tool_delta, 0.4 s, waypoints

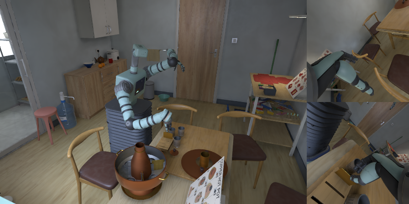R 100 793 1220, -1 100 0, 39 0 92, 16, tips 13 25 104, 18 54 106, 3 54 106. L 261 531 1948, 0 100 0, -88 0 47, 81, tips 13 10 103, 18 -89 104, 3 -90 105. Base. Camera 1658, -1 42 91, 100 1 0

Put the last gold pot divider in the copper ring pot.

R500499533500500500501t500500500 L500500500 B500500500
